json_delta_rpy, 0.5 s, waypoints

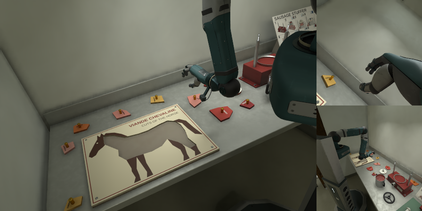R 506 -216 169, 67 -35 -66, 58 -31 75, 40, tips 15 19 124, 24 74 126, 6 74 125. Base. Camera 132 556 637, 49 -66 -57, -85 -51 -14

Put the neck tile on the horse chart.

{"arm": {"position": {"x": 0.0, "y": 0.0, "z": -8.2}, "thumb": {"thumb_x": 0.1, "thumb_y": -0.4, "thumb_z": 0.2}, "index": {"index_x": 0.0, "index_y": 0.1, "index_z": 0.0}, "middle": {"middle_x": 0.0, "middle_y": -0.8, "middle_z": 0.2}}, "base": {"forward": 0.2, "left": 0.0, "turn_left": 0.0}}
